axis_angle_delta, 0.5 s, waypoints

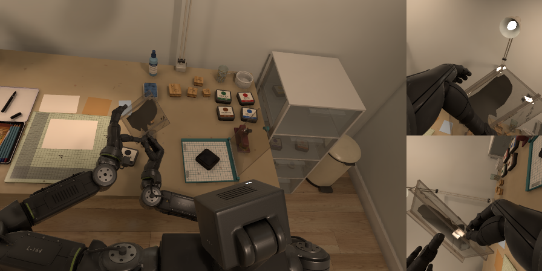R 520 190 189, 67 55 50, 71 -66 -23, 0, tips 13 34 104, 19 45 106, 4 44 105, -11 43 102, -22 38 91. L 521 226 262, 71 -69 -18, -66 -55 -50, 81, tips 13 20 99, 18 -98 99, 3 -99 100, -11 -98 97, -23 -94 81. Camera -82 160 979, 61 -16 -77, -6 -98 16

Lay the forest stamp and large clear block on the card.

right position: 0.0 0.0 0.0; rotation: 0.17 -0.95 0.28 0.1; thumb: 0.3 3.2 -1.8; index: -0.3 -2.3 -1.2; middle: 0.0 -0.6 -0.4; ring: 0.1 -0.5 -0.2; little: 0.1 0.0 0.0
left position: 2.2 -2.3 -0.6; rotation: 0.43 0.29 0.86 2.0; thumb: 0.0 0.0 0.0; index: 0.0 0.0 0.1; middle: 0.0 0.0 0.1; ring: 0.0 0.0 0.0; little: -0.1 -0.3 -0.2
